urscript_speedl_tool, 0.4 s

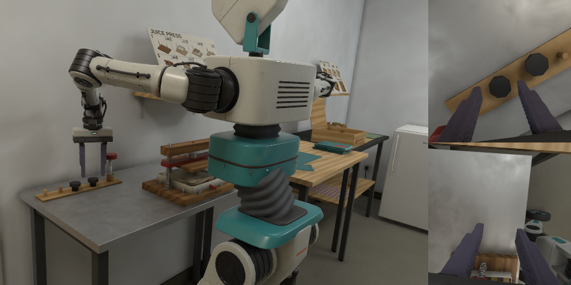R 169 212 1415, 0 100 0, 71 0 -70, 50. L -412 391 1148, 0 100 0, -88 0 -47, 56. Base. Camera 450, 2 21 98, 100 -7 0

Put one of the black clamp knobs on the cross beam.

speedl(in_tool([0.000, 0.000, 0.000, 0.00, 0.00, 0.00]), a=5) # right
rq_move(155) # right
speedl(in_tool([0.000, 0.002, 0.057, 0.00, 0.00, 0.01]), a=5) # left
rq_move(144) # left
set_base([0.000, 0.000, 0.000])
